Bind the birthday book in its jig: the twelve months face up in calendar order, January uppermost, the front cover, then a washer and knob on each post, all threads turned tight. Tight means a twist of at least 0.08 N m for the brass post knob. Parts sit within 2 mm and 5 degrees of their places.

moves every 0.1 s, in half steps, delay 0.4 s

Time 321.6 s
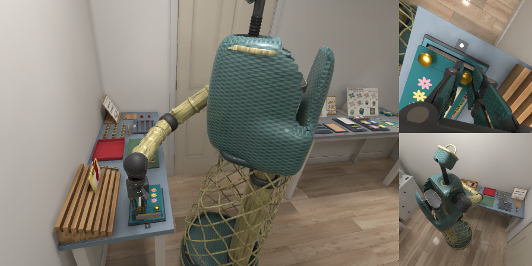C529 R453678398500600500408500461018e467637517

hold
hold
R502496500
R502486500
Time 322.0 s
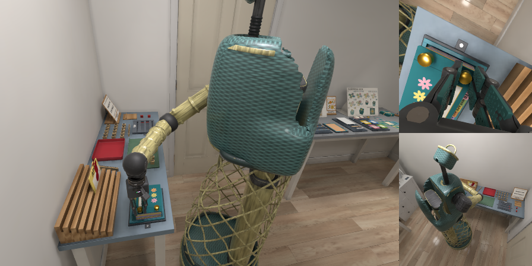C529 R453678398500600500407500462028e467637517

R500474500
R501458504500498500500e490488500
R502446510500494500534e488484502
R504440522500484500500e473468520
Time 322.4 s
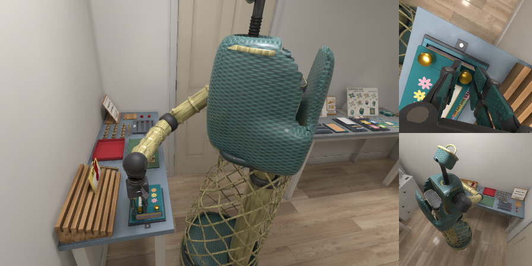C529 R453677399500600500407500462026e467637517

R506442538500476500500e453440542
R510444557502466500500
R512444571502456500500
R513448575500452498500e476458572
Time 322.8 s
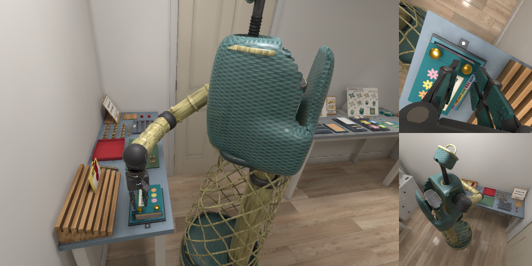C529 R453667400500600500409500459038e465634518

R513448575500452498500e480456573
R513450573502454500500e468426574
R511454565502458500500e457394570
R508466547502470498500e460394555
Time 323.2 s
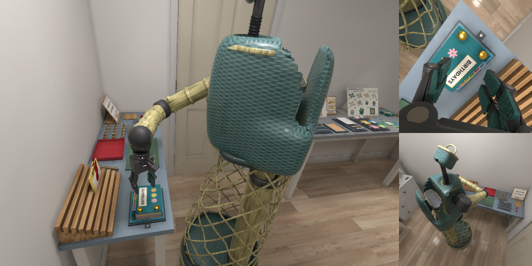C529 R455655413499600500424499435060e456622529

R504478532502482498500e472416534
R501488516502490498500e487456517
Re497488505
hold
